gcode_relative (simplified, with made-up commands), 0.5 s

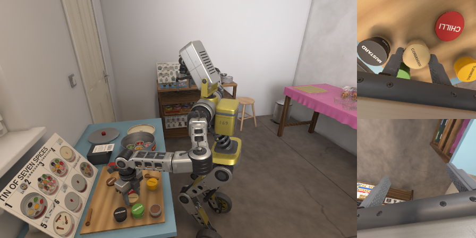R 329 -342 1076, 0 0 -100, 53 85 0, 110. L 227 569 853, 1 0 -100, -20 -98 0, 50. Base. Camera -203 1027 1508, 36 -83 -43, -92 -38 -4

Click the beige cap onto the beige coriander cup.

T2 G91 G1 X0.5 Y0.6 Z24.9 A0.0 B0.0 C0.0 S34.2
